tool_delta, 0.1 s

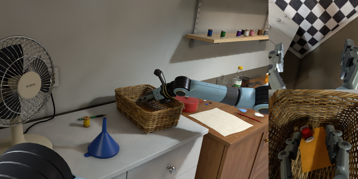R 77 426 1014, -61 54 58, 69 0 73, 50. L -79 380 139, 0 100 0, -12 0 -99, 104. Camera 1407, 3 35 94, 100 -8 0

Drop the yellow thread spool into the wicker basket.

R513501474500501500500 L500500500
